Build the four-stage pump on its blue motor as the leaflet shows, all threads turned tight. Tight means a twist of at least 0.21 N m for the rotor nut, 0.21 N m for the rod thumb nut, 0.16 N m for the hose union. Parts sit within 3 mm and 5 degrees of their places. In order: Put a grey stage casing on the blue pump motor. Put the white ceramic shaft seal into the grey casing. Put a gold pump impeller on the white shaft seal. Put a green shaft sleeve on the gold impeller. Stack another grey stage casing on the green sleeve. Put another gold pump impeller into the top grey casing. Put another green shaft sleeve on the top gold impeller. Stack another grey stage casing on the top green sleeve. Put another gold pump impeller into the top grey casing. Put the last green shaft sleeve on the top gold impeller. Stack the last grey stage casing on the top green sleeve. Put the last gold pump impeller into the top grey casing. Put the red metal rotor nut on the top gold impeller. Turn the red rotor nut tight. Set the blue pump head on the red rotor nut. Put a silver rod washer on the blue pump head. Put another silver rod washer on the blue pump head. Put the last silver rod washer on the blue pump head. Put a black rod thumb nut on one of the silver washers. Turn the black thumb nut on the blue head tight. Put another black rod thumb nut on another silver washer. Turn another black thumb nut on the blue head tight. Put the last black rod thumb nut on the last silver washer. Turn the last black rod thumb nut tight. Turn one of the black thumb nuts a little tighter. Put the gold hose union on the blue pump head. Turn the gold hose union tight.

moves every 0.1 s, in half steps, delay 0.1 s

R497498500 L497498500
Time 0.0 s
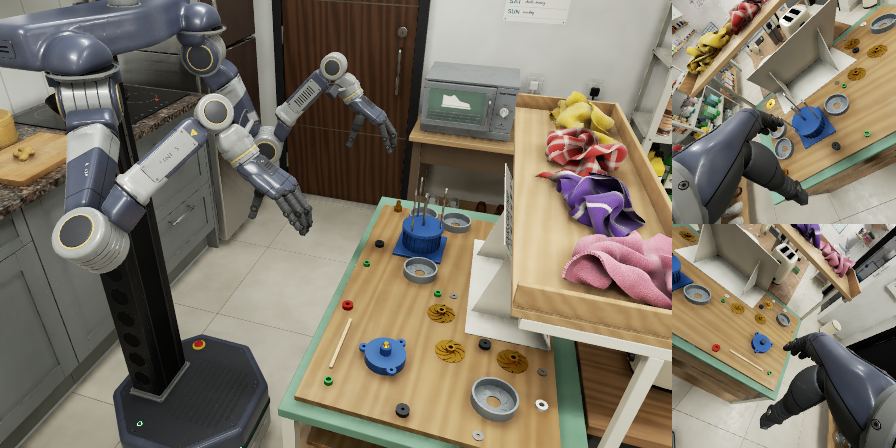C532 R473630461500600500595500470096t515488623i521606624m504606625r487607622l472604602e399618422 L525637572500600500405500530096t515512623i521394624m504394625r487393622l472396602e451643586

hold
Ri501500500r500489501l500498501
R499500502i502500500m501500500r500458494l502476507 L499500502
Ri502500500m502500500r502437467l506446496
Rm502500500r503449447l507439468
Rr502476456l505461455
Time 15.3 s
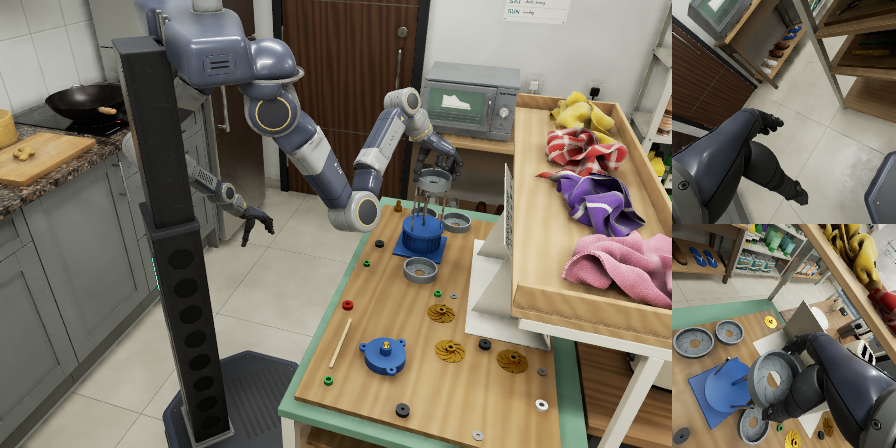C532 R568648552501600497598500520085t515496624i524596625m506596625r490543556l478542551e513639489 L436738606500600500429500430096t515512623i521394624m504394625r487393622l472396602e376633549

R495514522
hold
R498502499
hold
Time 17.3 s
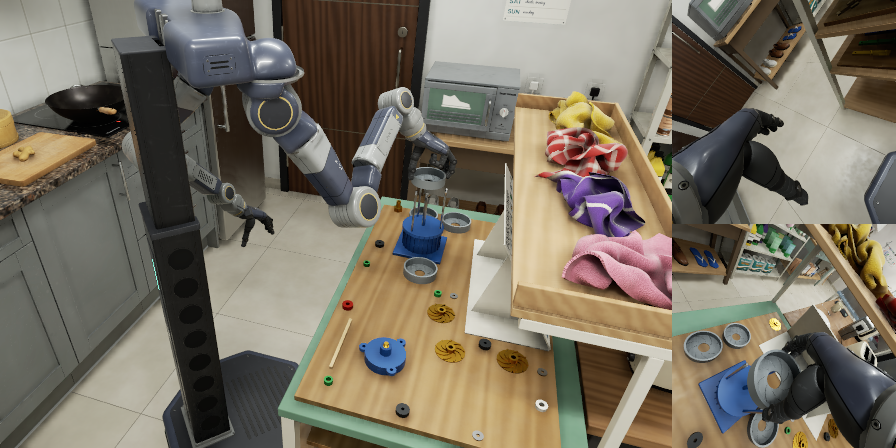C532 R566650555502600496598499519085t515496624i524596625m506596625r490543556l478542551e512640491 L436738606500600500429500430096t515512623i521394624m504394625r487393622l472396602e376633550

R501508498
R501508498
R500508500
R498510499
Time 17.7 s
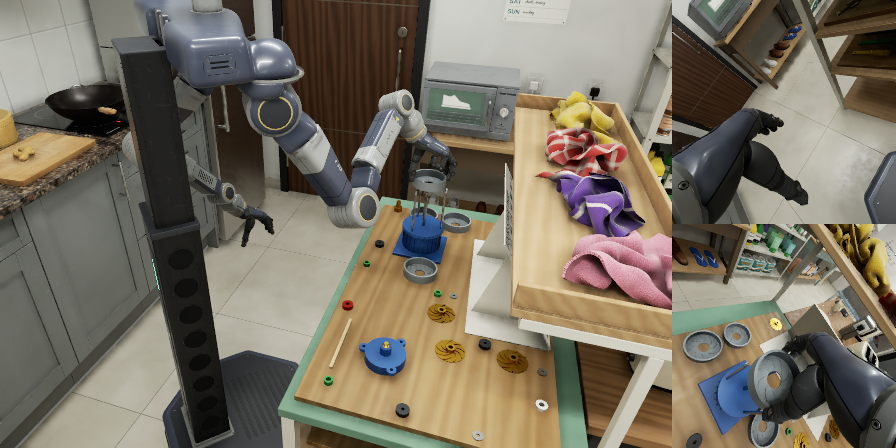C532 R566652555502600496598499519085t515496624i524596625m506596625r490543556l478542551e511640490 L436738606500600500429500430096t515512623i521394624m504394625r487393622l472396602e376633550

R498512499
R498514499501500498500
R498518499
R497522497
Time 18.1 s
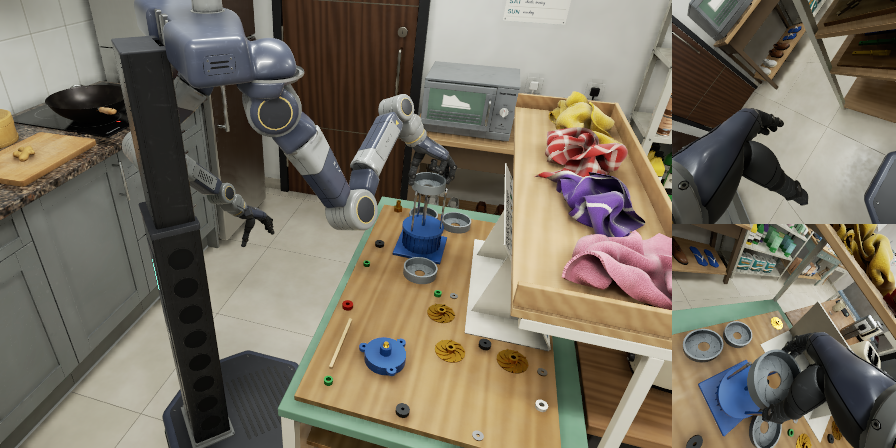C532 R567655555502600496598499519085t515496624i524596625m506596625r490543556l478542551e509642489 L436738606500600500429500430096t515512623i521394624m504394625r487393622l472396602e376633550

R498534499
R498546499e484510487
R498552499
R498554499
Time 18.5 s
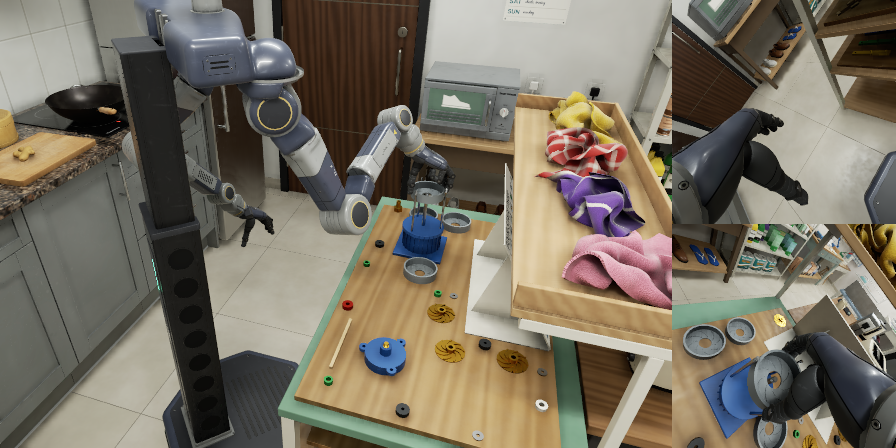C532 R567664555502600496598499519085t515496624i524596625m506596625r490543556l478542551e506644487 L436738606500600500429500430096t515512623i521394624m504394625r487393622l472396602e376633550

R498554499
R498554499
R498554499
R498550499
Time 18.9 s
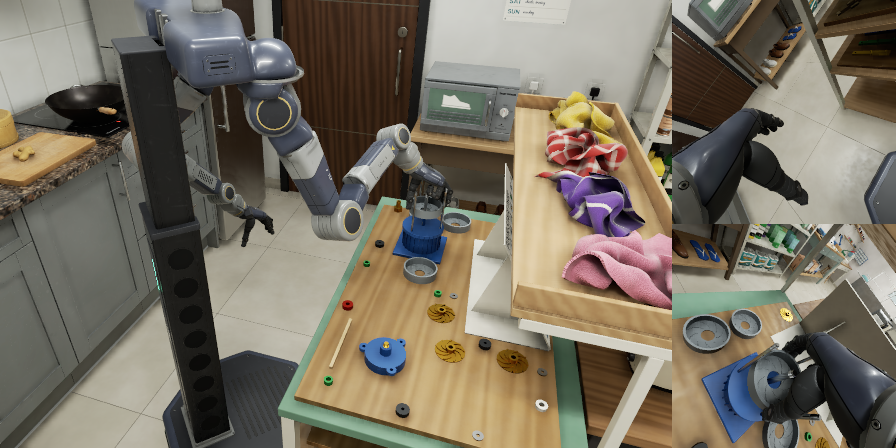C532 R567676555502600496598499519085t515496624i524596625m506596625r490543556l478542551e501647486 L436738606500600500429500430096t515512623i521394624m504394625r487393622l472396602e376633550

R500534500
R500520500t501512502i500492501m500495500
R498508499t500504501i500497500m500498500
Rt500499500i500501500m500501500
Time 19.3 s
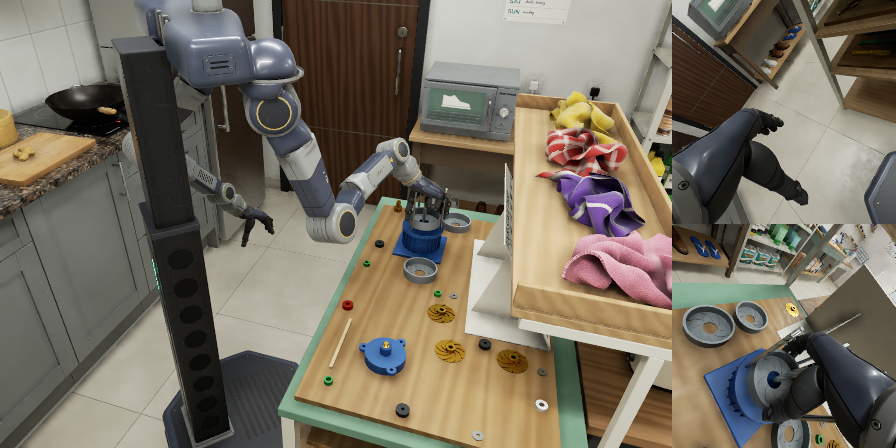C532 R567683555502600496598499519086t515495624i524596625m506596625r490543556l478542551e499647486 L436738606500600500429500430096t515512623i521394624m504394625r487393622l472396602e376633550

R498498499t500498500i500503500m500502500
Rt500497500i500504500m500504500
Rt500497500i500504500m500504500
Rt500495499i500508499m500508500r500498504l500498504
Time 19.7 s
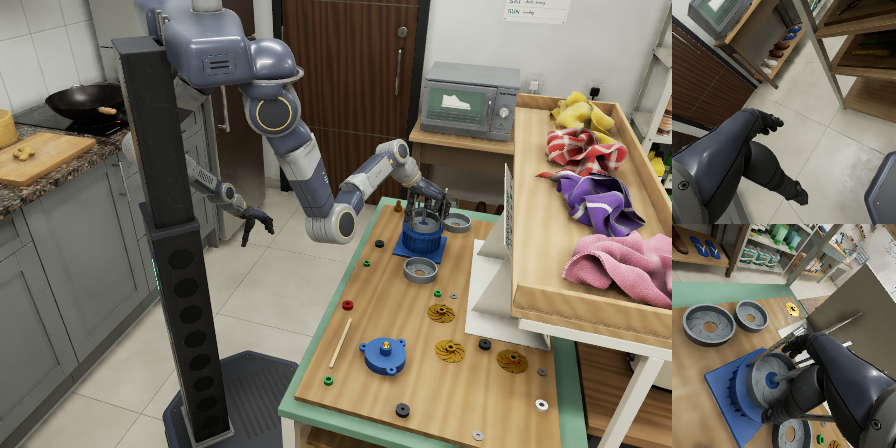C532 R567683555502600496598499519093t515492624i524600625m506599625r490543556l478542551e499647485 L436738606500600500429500430096t515512623i521394624m504394625r487393622l472396602e376633550

Ri500506499l500499503
Rr500498507l501498506
Rr500499504l500500503
Rr500500504l500500503
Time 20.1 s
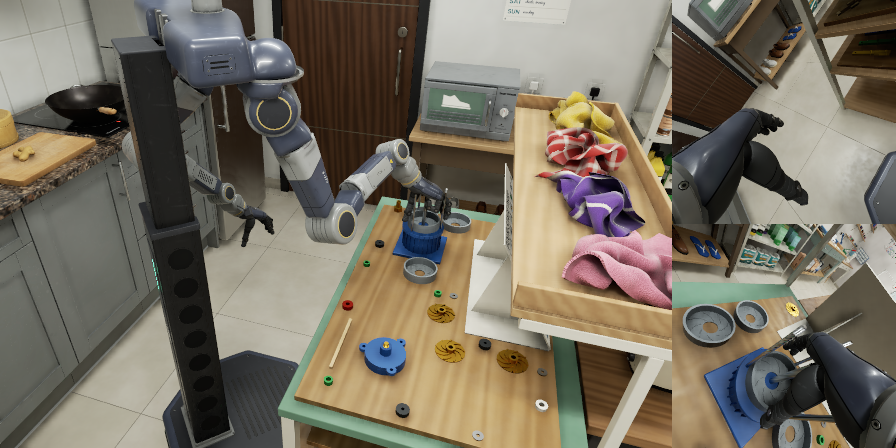C532 R567683555502600496598499519096t515488623i524606624m506606625r490541561l478540556e499647485 L436738606500600500429500430096t515512623i521394624m504394625r487393622l472396602e376633550

Rr500500502l500500502
Rr500500502
Rr500500502
Rl501500501
R498498499r500499501
R498490499
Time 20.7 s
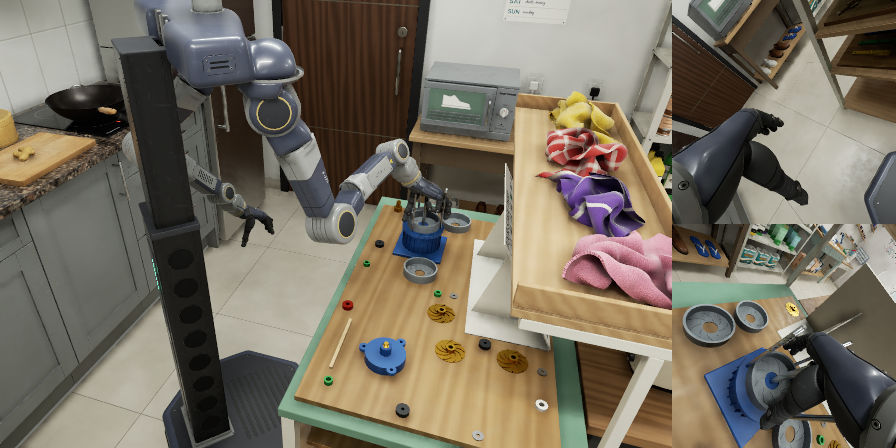C532 R567683555502600496598499519096t515487623i524606624m506606625r490541566l479540559e499647485 L436738606500600500429500430096t515512623i521394624m504394625r487393622l472396602e376633550

R498478499l500499501
R498460499
R498444499
R498434499
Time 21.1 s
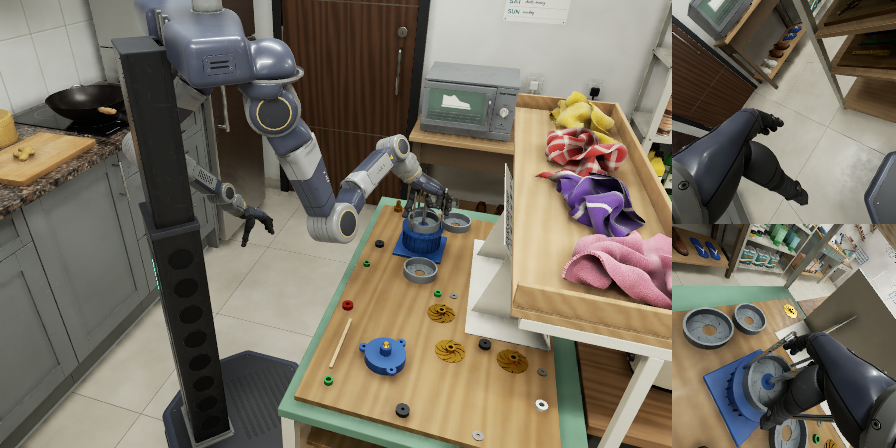C532 R567677555502600497598498519096t515487623i524606624m506606625r490540566l479539560e501646486 L436738606500600500429500430096t515512623i521394624m504394625r487393622l472396602e376633550

R498432499e532484505
R498434499
R498438499
R498454499
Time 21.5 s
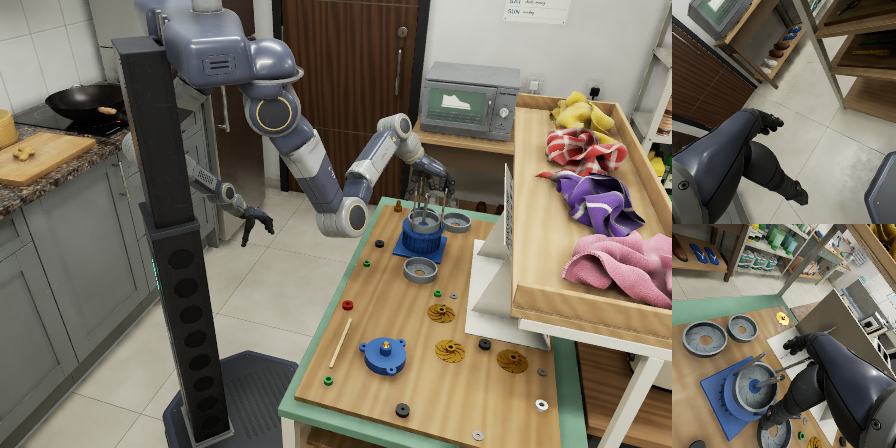C532 R567662555502600496598498519096t515487623i524606624m506606625r490540566l479539560e507643488 L436738606500600500429500430096t515512623i521394624m504394625r487393622l472396602e376633550

R498472499
R498486499
hold
hold
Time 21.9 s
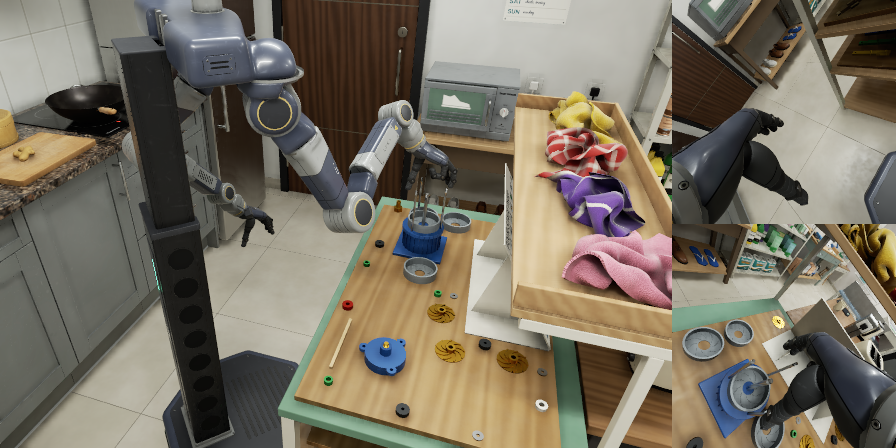C532 R567657555502600496598499519096t515487623i524606624m506606625r490540566l479539560e509642489 L436738606500600500429500430096t515512623i521394624m504394625r487393622l472396602e376633550

hold
Ri499500500m500499500
Ri497500500m499485500
Ri494500500m499459488
Ri493499500m500445465
Ri494499500m501456452
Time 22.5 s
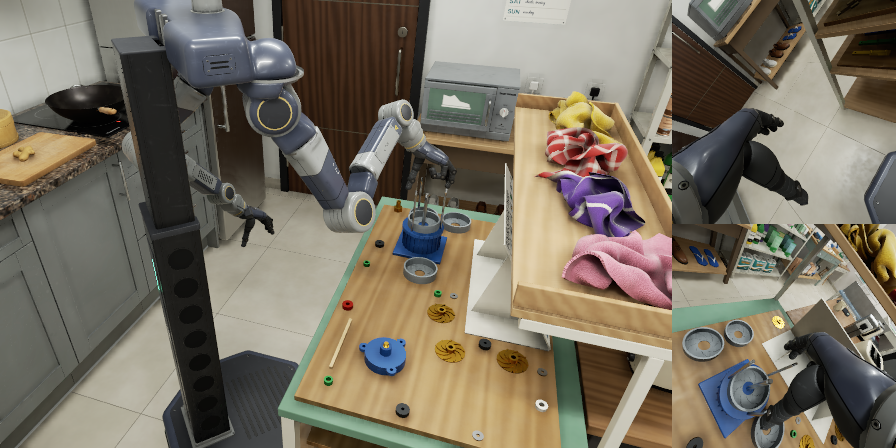C532 R567657555502600496598499519089t515487623i520607624m505576620r490540566l479539560e509642489 L436738606500600500429500430096t515512623i521394624m504394625r487393622l472396602e376633550

Rm502479463
hold
Rm500499495
Rm500500498
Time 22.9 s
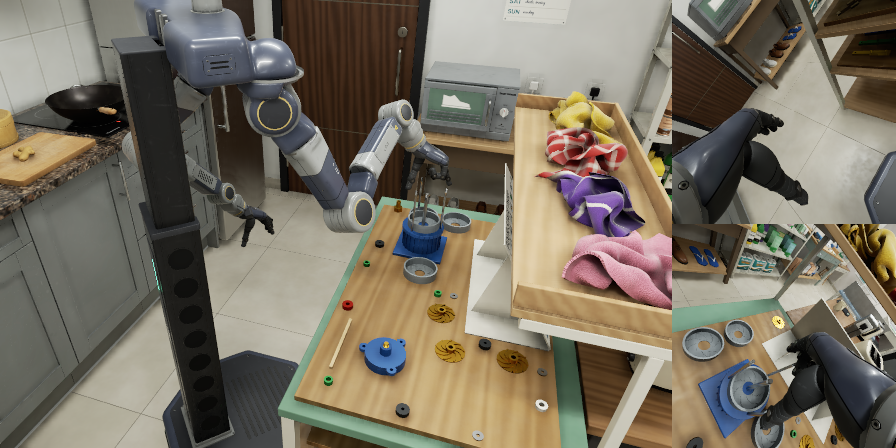C532 R567657555502600496598499519072t515487623i515606624m506543575r490540566l479539560e509642489 L436738606500600500429500430096t515512623i521394624m504394625r487393622l472396602e376633550

R498492499
R498480499
R499478489500502500500t500508502i500492502
R501486470500506500500t500512502i500489502
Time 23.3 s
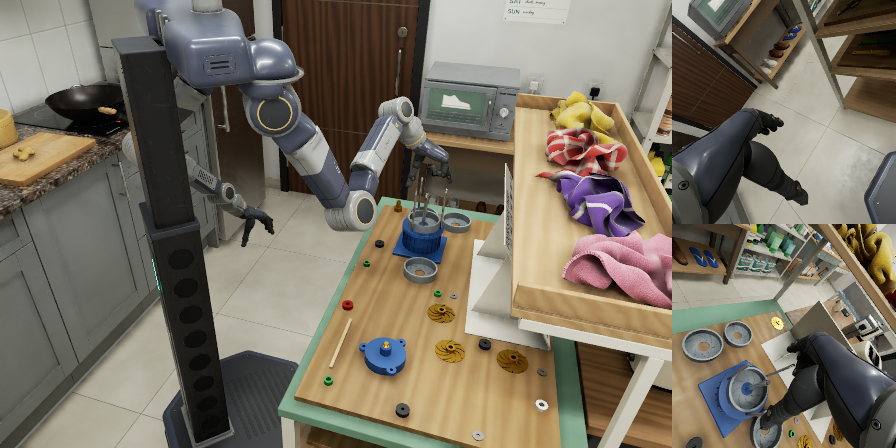C532 R567654554502600496598498519070t515489623i515604624m506544574r490540566l479539560e510641489 L436738606500600500429500430096t515512623i521394624m504394625r487393622l472396602e376633550

R503498446502510501500t500511501i500488501
R503510423503514500500t500510499i500489495
R506520407503516500500t500509493i500490490
R507522400503518500500t500511487i501488483
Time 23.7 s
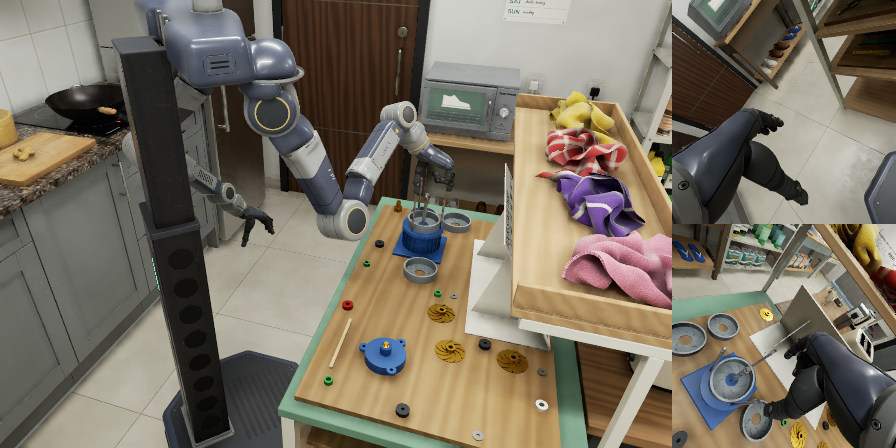C532 R568656539502600498600498509046t515504623i515586621m506544574r490540566l479539560e502646482 L436738606500600500429500430096t515512623i521394624m504394625r487393622l472396602e376633550

R508522398501520498500t501511484i501489487
R507524400500520500500t501510488i501490492
R507524400502518501500i500497498
R508522398503518500500i500496500e449514484
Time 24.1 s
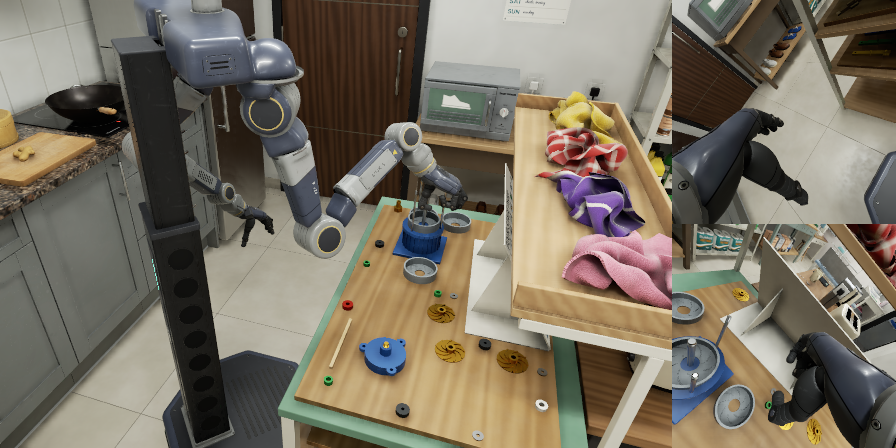C532 R570661520502600499600498496027t516516608i516574608m506544574r490540566l479539560e492650478 L436738606500600500429500430096t515512623i521394624m504394625r487393622l472396602e376633550

R508522398503520500500t500505499i500498500e453510488
R507524400501520498500t500502499i500497499l500500499e457508496
R507524400501518498500t501502500i500499500
R507524400503518500500i500498500
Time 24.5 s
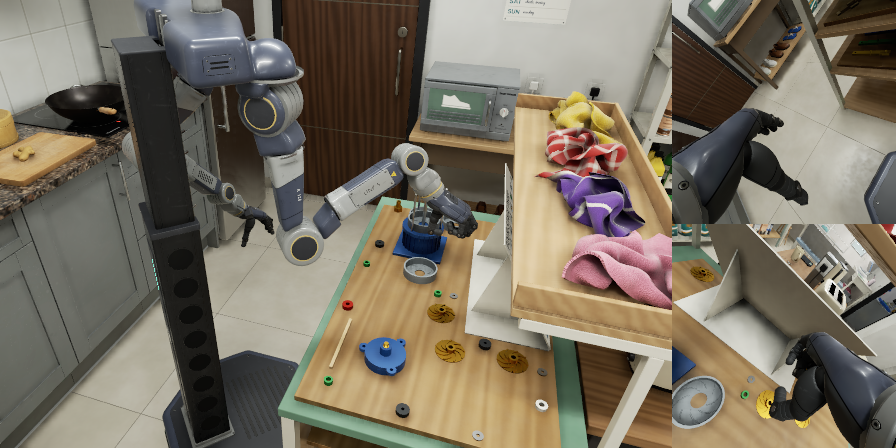C532 R572667494502600501598498480022t516521606i517571607m506544574r490540566l478539559e480653476 L436738606500600500429500430096t515512623i521394624m504394625r487393622l472396602e376633549

R507522400503520500500t501503500i501495499m500500498r500501498l501501498
R507522400500520500500t500501500i500499500m499500500r500501500l501500500
R507524400502518501500t500501500i500502500m500500501r500500501
R507524400503518500500m500500501
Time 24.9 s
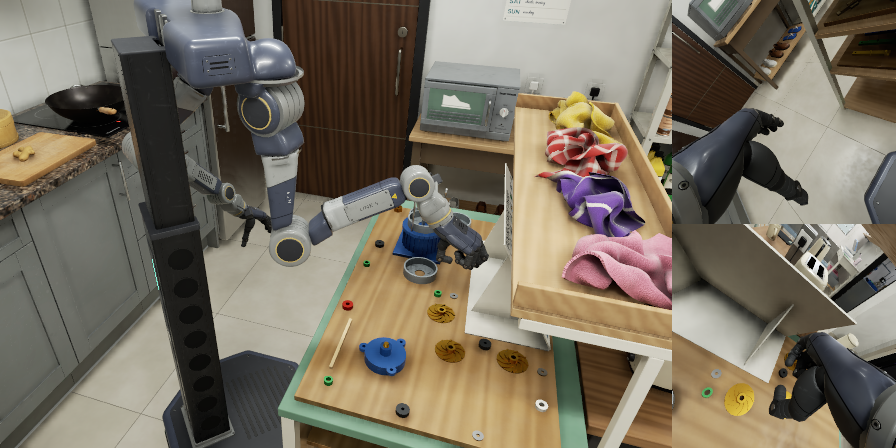C532 R574672472502600503594500466019t517522607i517570607m506544574r490540566l479539559e477653476 L436738606500600500429500430096t515512623i521394624m504394625r487393622l472396602e376633549

R507522400501520498500l500500501
R507522400501520498500
R507522403503518500500
R505520411503516500500
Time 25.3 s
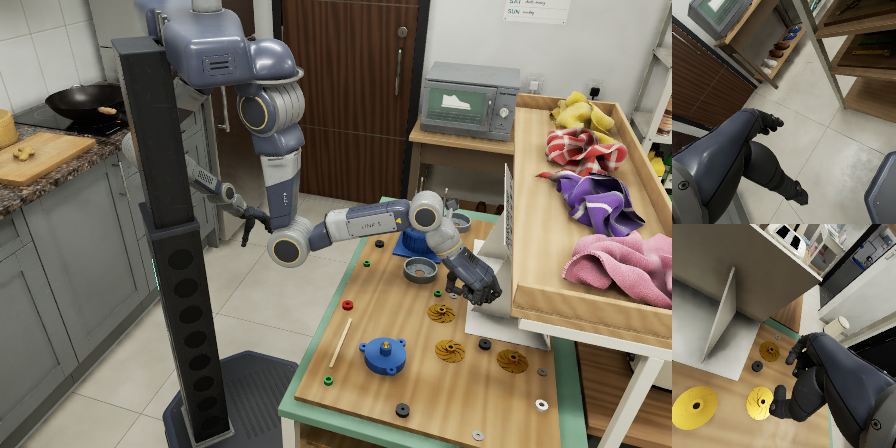C532 R575677450503600505588500453020t517522607i517571607m506544574r490540566l479539560e479653474 L436738606500600500429500430096t515512623i521394624m504394625r487393622l472396602e376633549

R504514428501514498500
R502508453498510499500
R500504477
R499500492500502500500
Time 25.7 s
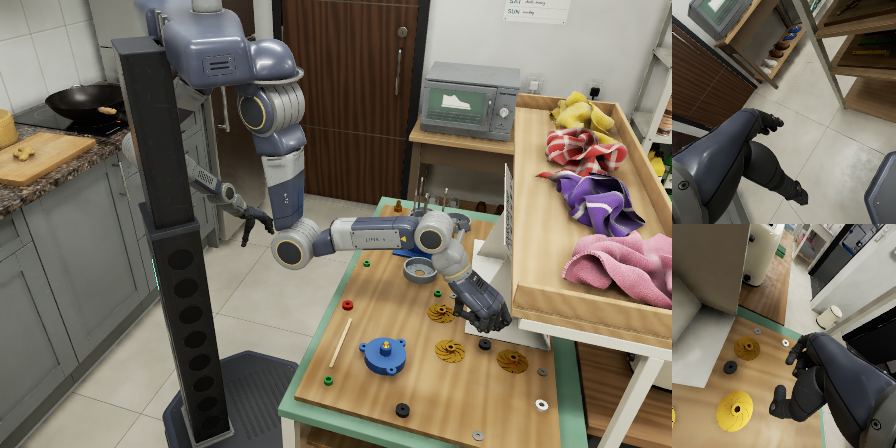C532 R576680439503600505585500447020t517522607i517571607m506544574r490540566l479539560e481652473 L436738606500600500429500430096t515512623i521394624m504394625r487393622l472396602e376633549

R498500499
hold
hold
hold
hold
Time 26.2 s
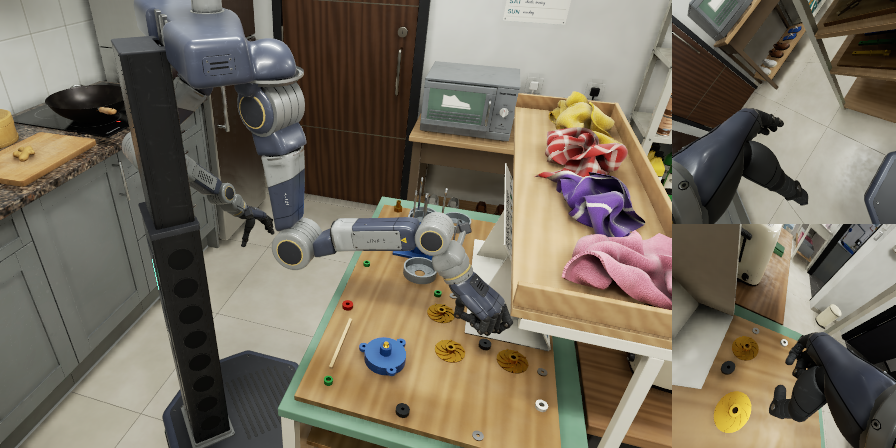C532 R576680439503600505584500446020t517522607i517571607m506544574r490540566l479539560e481652472 L436738606500600500429500430096t515512623i521394624m504394625r487393622l472396602e376633549

R497498503
hold
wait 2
R499504502e498504493 L497504500
R499516502e498516493 L497518500e500518500
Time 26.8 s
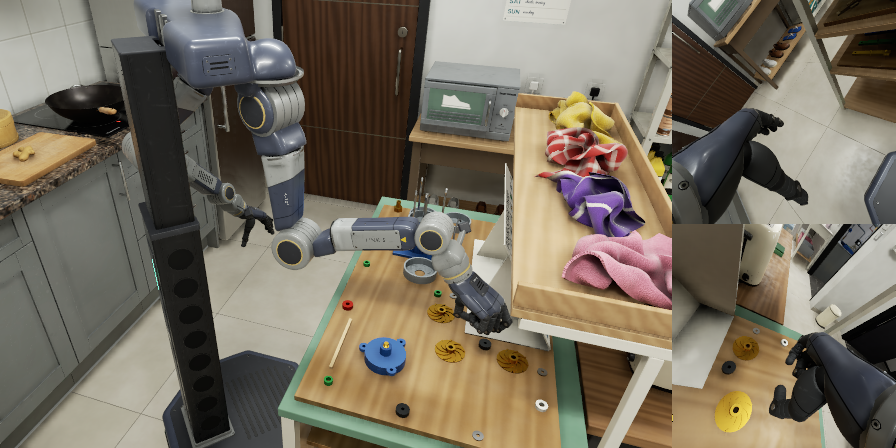C532 R576680439503600505584500446020t517522607i517571607m506544574r490540566l479539560e481652472 L436738606500600500429500430096t515512623i521394624m504394625r487393622l472396602e376634550

R498530499e500532497 L498534499e500532500
R498538499e500540500 L500540500e500540500
R500536500e500540500 L500536500e500538497
R499524502e500528500 L499524502e500526497
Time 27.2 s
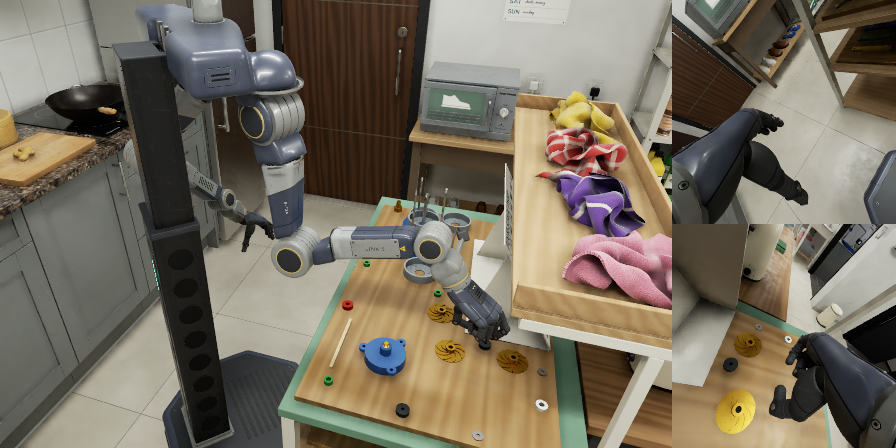C532 R576686439503600505584500446020t517522607i517571607m506544574r490540566l479539560e481658472 L436744606500600500429500430096t515512623i521394624m504394625r487393622l472396602e376639550

hold
hold
hold
hold
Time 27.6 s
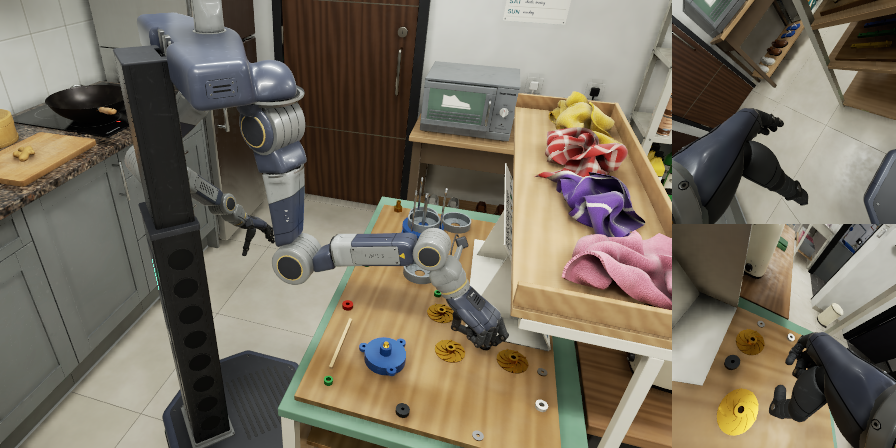C532 R576689439503600505584500446020t517522607i517571607m506544574r490540566l479539560e481661472 L436747606500600500429500430096t515512623i521394624m504394625r487393622l472396602e376643549

R506502492 L500500500
R518506484
R537512471
R554518456
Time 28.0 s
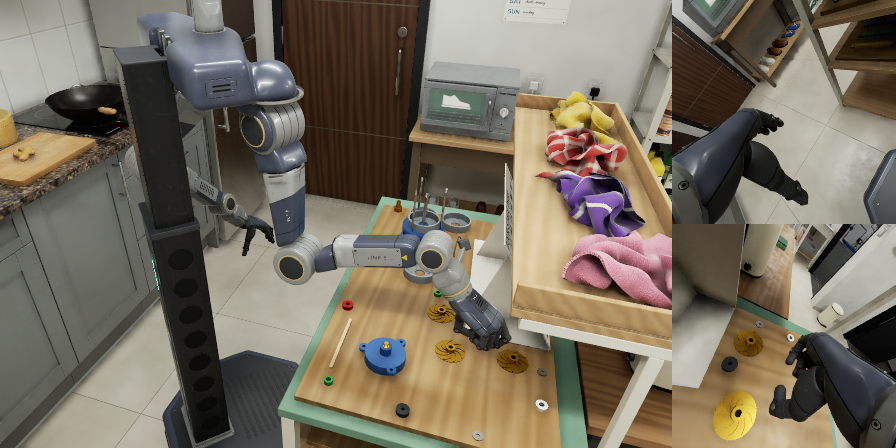C532 R579691437503600506584500446020t517522607i517571607m506544574r490540566l479539560e485660469 L436747606500600500429500430096t515512623i521394624m504394625r487393622l472396602e376643549

R565524445
R569526440
R572526440
R571524441
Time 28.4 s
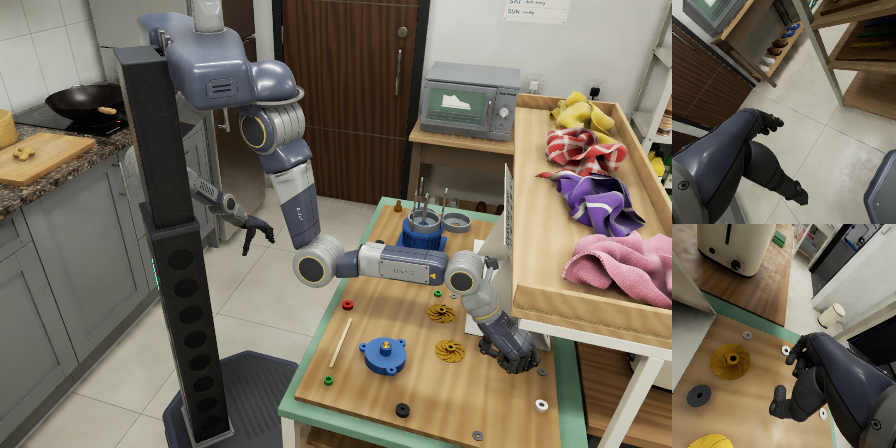C532 R594697424503600506584501446020t517522607i517571607m506544574r490540566l479539560e499653459 L436747606500600500429500430096t515512623i521394624m504394625r487393622l472396602e376643549

R560522448
R548522459
R527524476
R509522492
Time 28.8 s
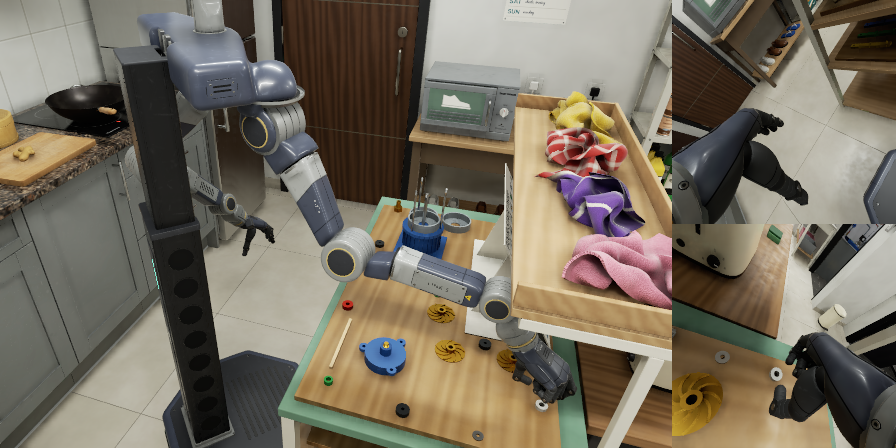C532 R606702414503600506584501446020t517522607i517571607m506544574r490540566l479539560e511643454 L436747606500600500429500430096t515512623i521394624m504394625r487393622l472396602e376643549

R500512500
R496502502
hold
hold
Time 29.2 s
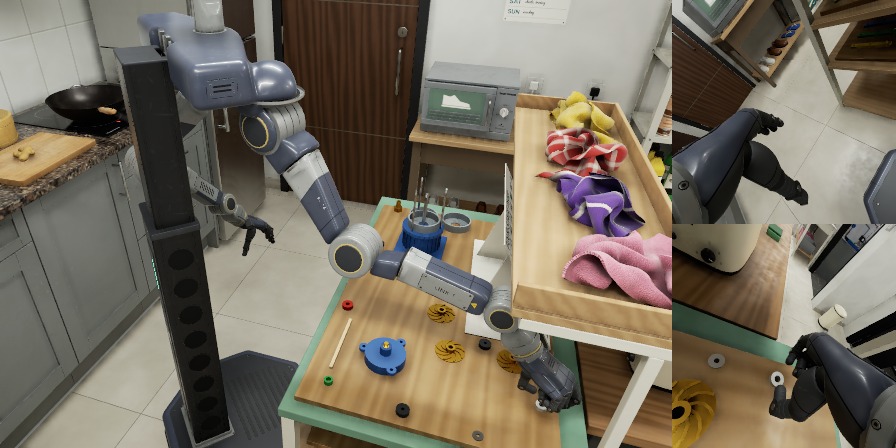C532 R607705414503600506584500446020t517522607i517571607m506544574r490540566l479539560e511643454 L436747606500600500429500430096t515512623i521394624m504394625r487393622l472396602e376643549

R497510497
R498522496498500499500
R498526499
R497524500
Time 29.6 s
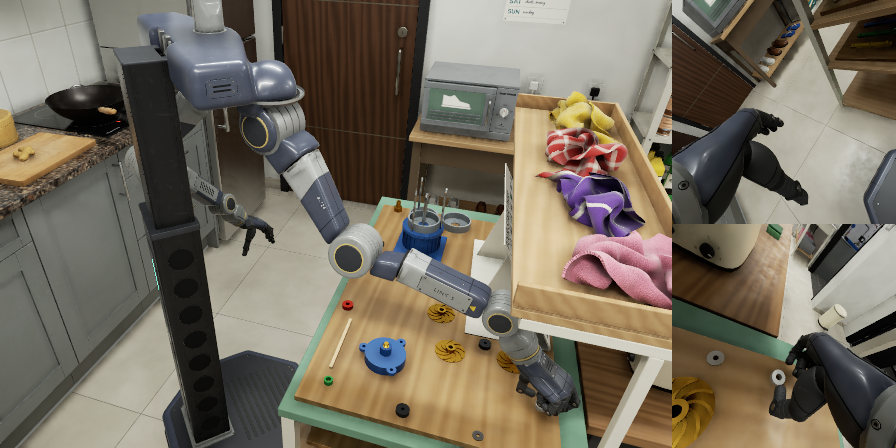C532 R607708413504600505584500446020t517522607i517571607m506544574r490540566l479539560e512642454 L436747606500600500429500430096t515512623i521394624m504394625r487393622l472396602e376643549

R497512500
hold
hold
hold
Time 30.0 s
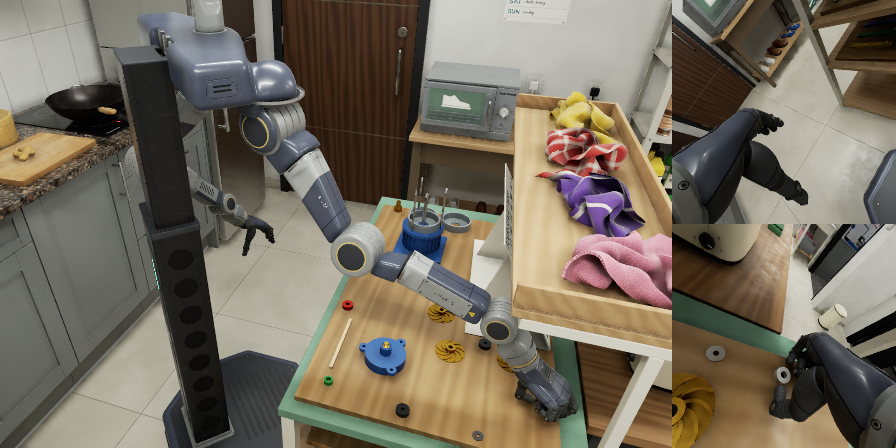C532 R607711413504600505584500446020t517522607i517571607m506544574r490540566l479539560e513642454 L436747606500600500429500430096t515512623i521394624m504394625r487393622l472396602e376643549

hold
R499500502
R499502502
R499502502
Rt500504500i500496500
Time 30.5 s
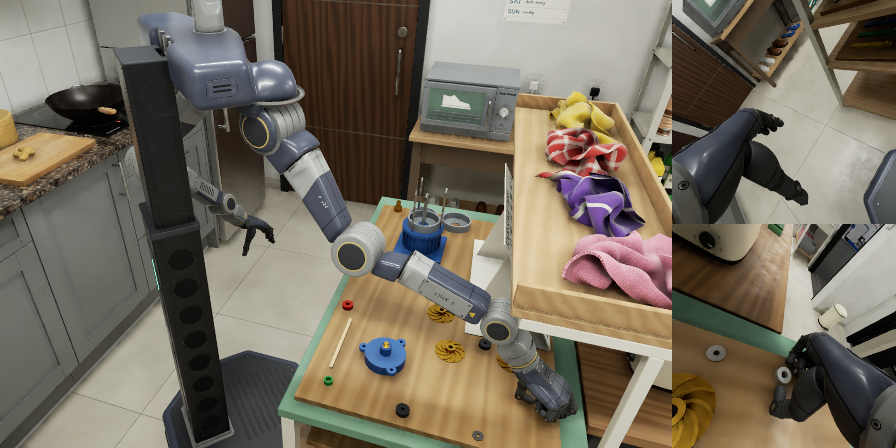C532 R607712413504600505584500446020t517522607i517571607m506544574r490540566l479539560e513642454 L436747606500600500429500430096t515512623i521394624m504394625r487393622l472396602e376643549

R497500500t500505500i500495500
R497502500
Ri501495500
Ri501495500
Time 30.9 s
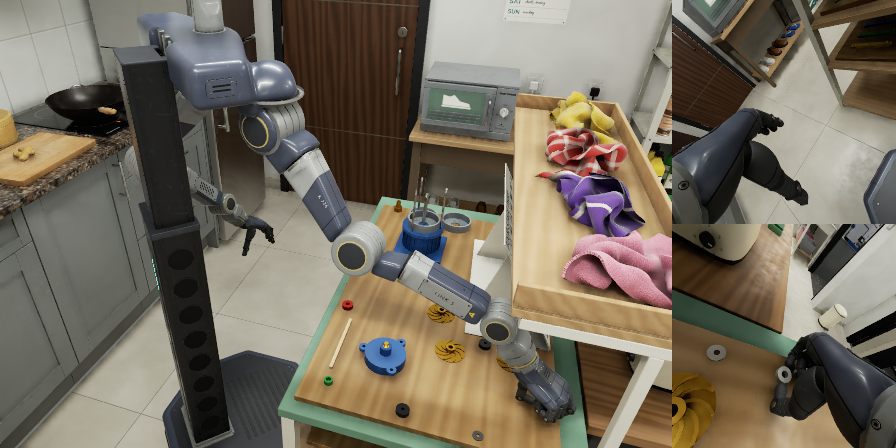C532 R607712413504600505584500446014t517526607i517566608m506544574r490540566l479539560e513642454 L436747606500600500429500430096t515512623i521394624m504394625r487393622l472396602e376643549

Rt501503500i501495500
Rt501504500i500495500
Rt500501500i499500500
Rt500502499i500498499m500500499r500500498l500500499
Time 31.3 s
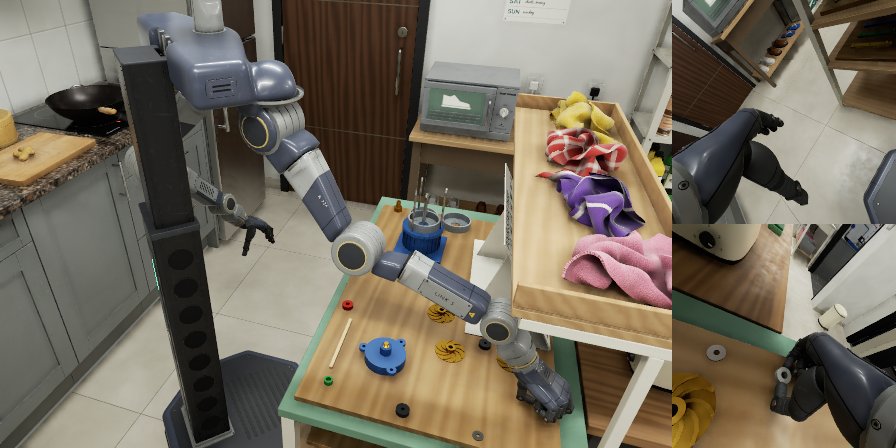C532 R607712413504600505584500446011t517527607i518562608m506544574r490540566l479539560e513642454 L436747606500600500429500430096t515512623i521394624m504394625r487393622l472396602e376643549

Rm500500497r500500497l500500498
Rt500503499i500497499l500500497
Rm500500497r500500497
hold
Rt500501499m500500497r500501498l500501498
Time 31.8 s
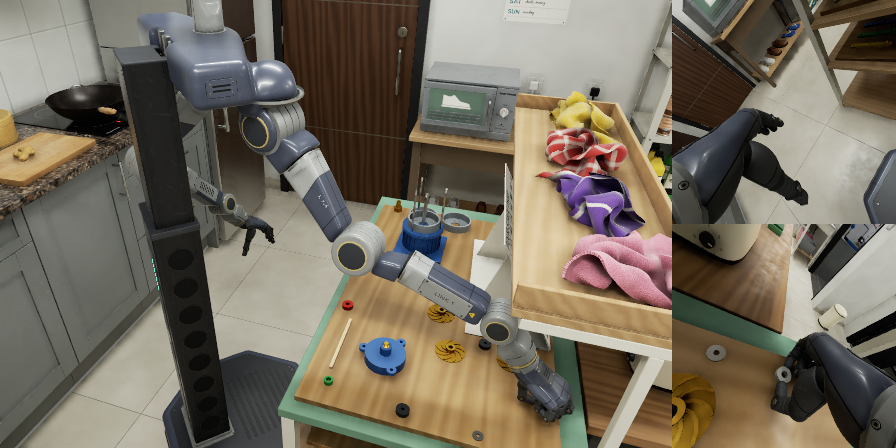C532 R607712413504600505584499446010t517528606i518563608m506544571r490540563l479539557e513642454 L436747606500600500429500430096t515512623i521394624m504394625r487393622l472396602e376643549

hold
hold
R497486500
R495474503
R488462518500494500500
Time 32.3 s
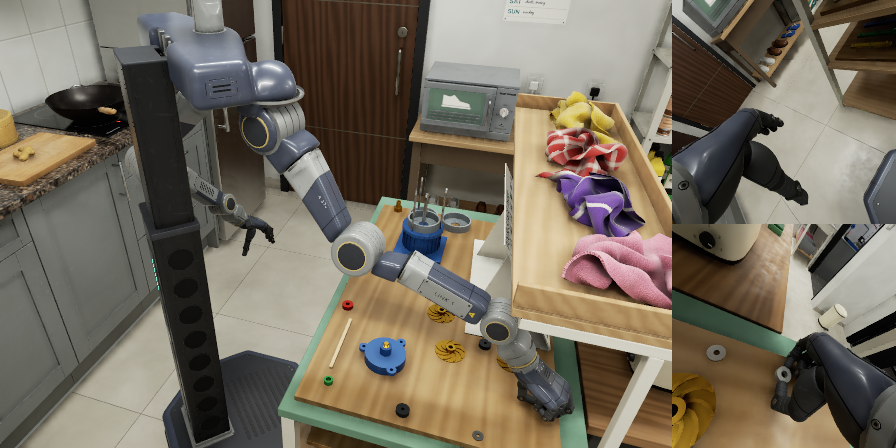C532 R607710413504600505584500446010t517528606i518563608m506544568r490541561l478540555e512643454 L436747606500600500429500430096t515512623i521394624m504394625r487393622l472396602e376643549

R474458538500488500500
R461458561500480500500
R451460579500472500500
R445462587500470500500
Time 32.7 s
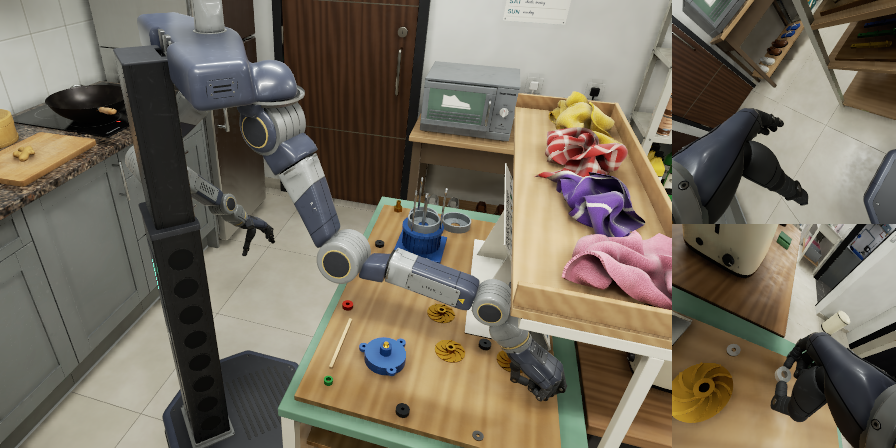C532 R601702423503600505590499456010t517528606i518563608m506544568r490541561l478540555e500652459 L436747606500600500429500430096t515512623i521394624m504394625r487393622l472396602e376643549

R444462588502470501500
R445462590500468503500
R445462590502468501500
R445462590502468501500
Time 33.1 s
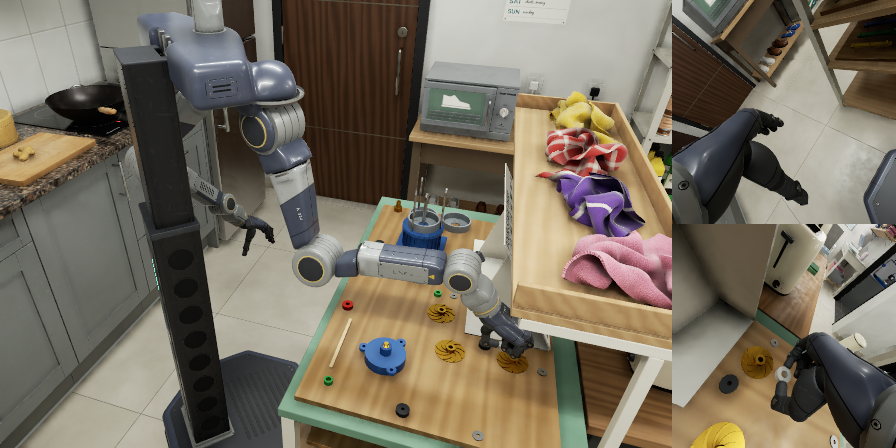C532 R589693442502600505598500478010t517528606i518563608m506544568r490541561l478540555e488659467 L436747606500600500429500430096t515512623i521394624m504394625r487393622l472396602e377643549

R447462588502468501500
R448462589502470501500
R448464592502470501500
R454462594502468501500
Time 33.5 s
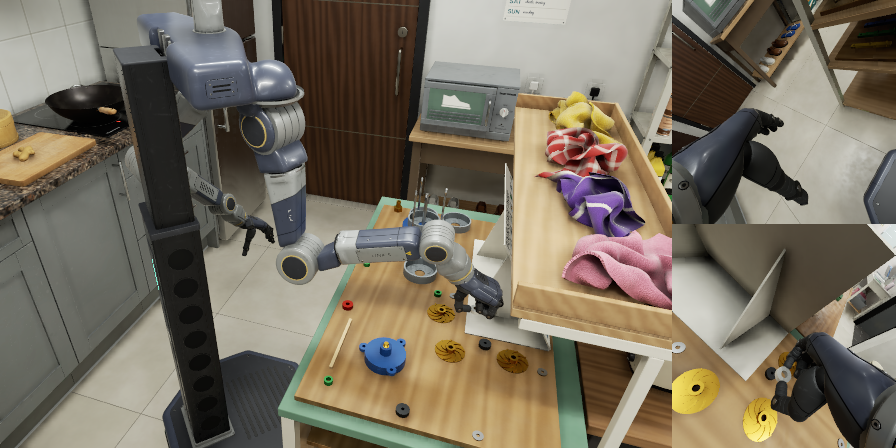C532 R577685462500600506600500501010t517528606i518563608m506544568r490541561l478540555e480662473 L436747606500600500429500430096t515512623i521394624m504394625r487393622l472396602e376643549

R460462597502468501500
R467462597502478501500
R475462598500490500500e497500500
R482462601500496500500
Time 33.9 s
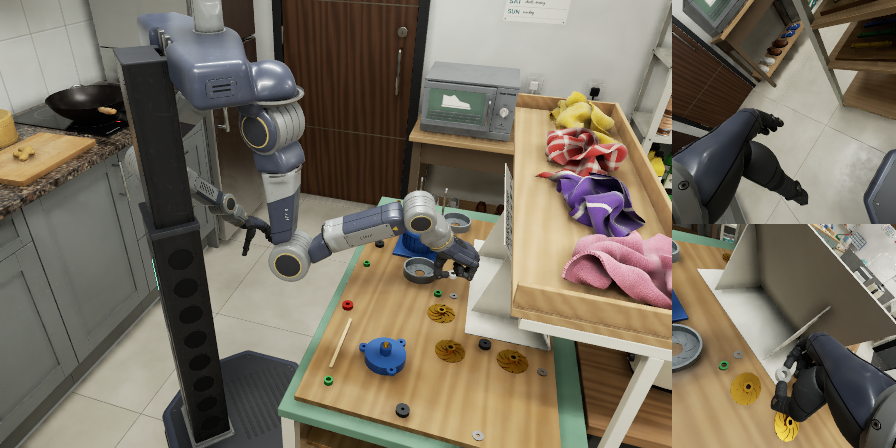C532 R569677483499600506598500520010t517528606i518563608m506544568r490541561l478540555e477662475 L436747606500600500429500430096t515512623i521394624m504394625r487393622l472396602e376643549

R486462600
R492460602
R496462603
R498462604
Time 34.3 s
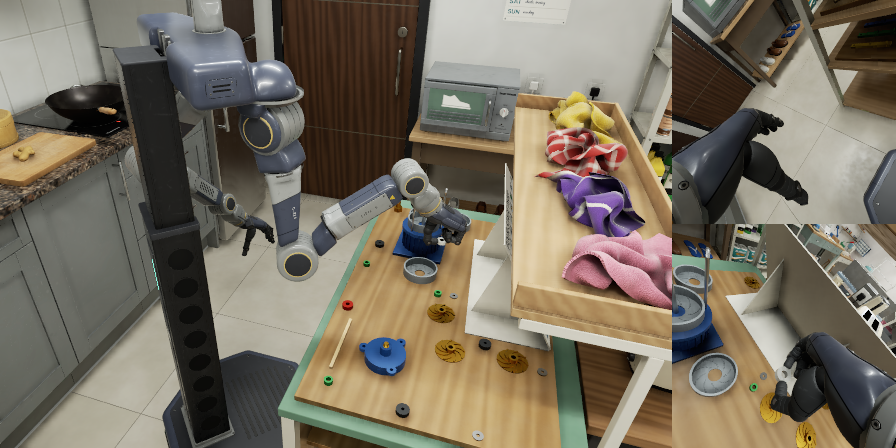C532 R567668506499600505598500520010t517528606i518563608m506544568r490541561l478540555e484661474 L436747606500600500429500430096t515512623i521394624m504394625r487393622l472396602e376643549

R496462603502500501500
R496462603
R498462601
R498462601
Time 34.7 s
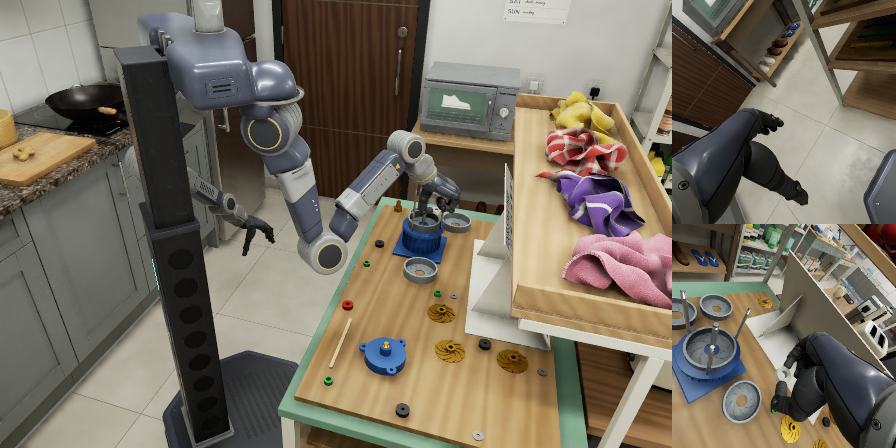C532 R567660529498600506598500521010t517528606i518563608m506544568r490541561l478540555e500656478 L436747606500600500429500430096t515512623i521394624m504394625r487393622l472396602e376643549

R496464600
R497478590e554468538
R496498574
R496522546
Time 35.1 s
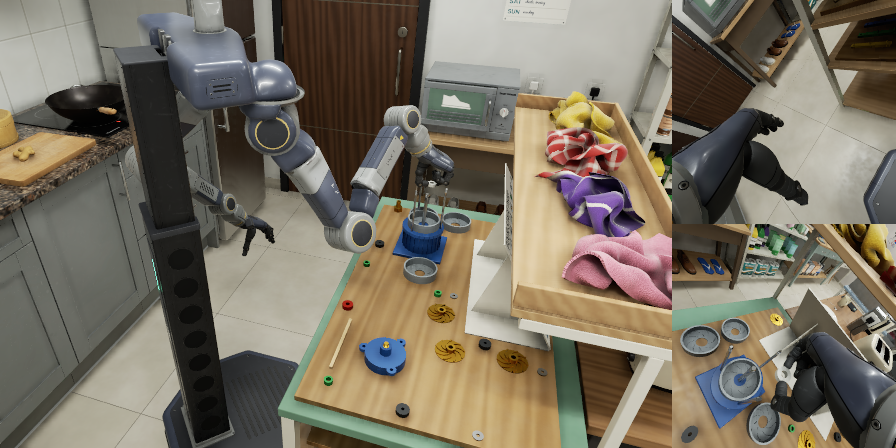C532 R567655549498600505598501520010t517528606i518563608m506544568r490541561l478540555e512650486 L436747606500600500429500430096t515512623i521394624m504394625r487393622l472396602e376643549

R497540523
R497542507
R498532499
R500516497
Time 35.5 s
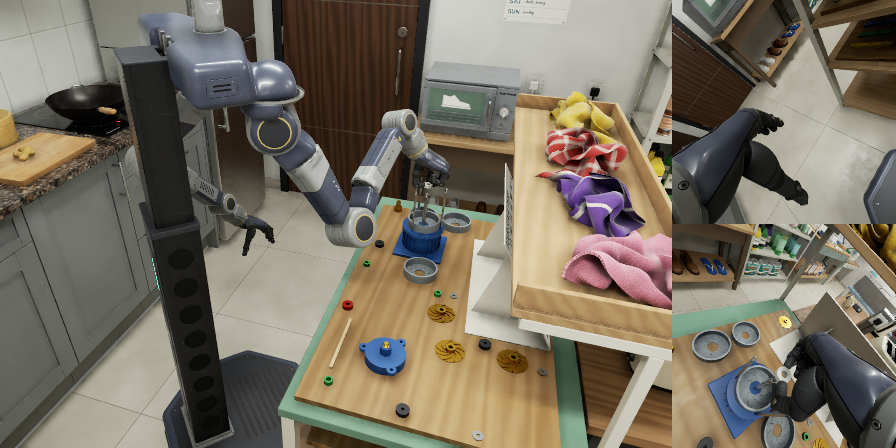C532 R566663555498600506598501520010t517528606i518563608m506544568r490541561l478540555e509652487 L436747606500600500429500430096t515512623i521394624m504394625r487393622l472396602e376643549

hold
R498500499
hold
hold
hold
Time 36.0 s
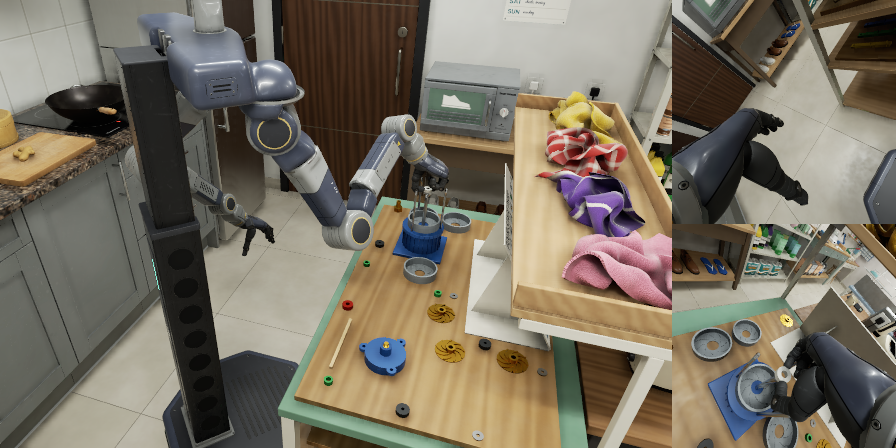C532 R567664555498600506598500520010t517528606i518563608m506544568r490541561l478540555e508652486 L436747606500600500429500430096t515512623i521394624m504394625r487393622l472396602e376643549

hold
R498498496
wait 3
R500506500
R500512500
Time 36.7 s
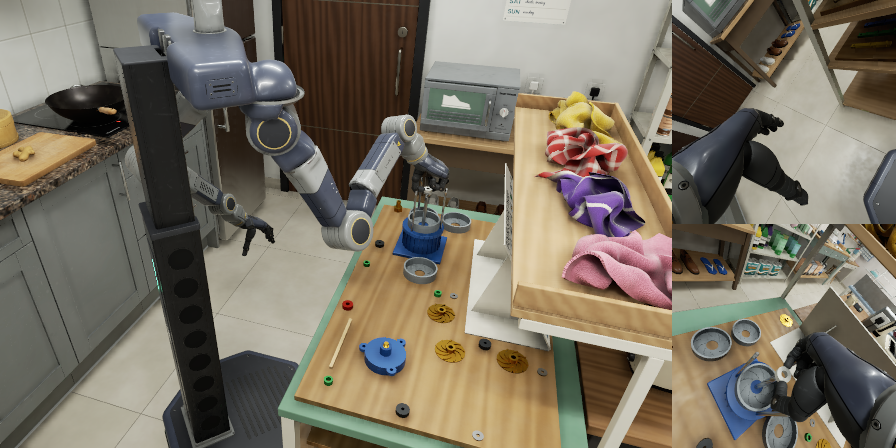C532 R567664554498600506598500520010t517528606i518563608m506544568r490541561l478540555e508652486 L436747606500600500429500430096t515512623i521394624m504394625r487393622l472396602e376643549

R498514499
R498516499
R498528499
R498538499
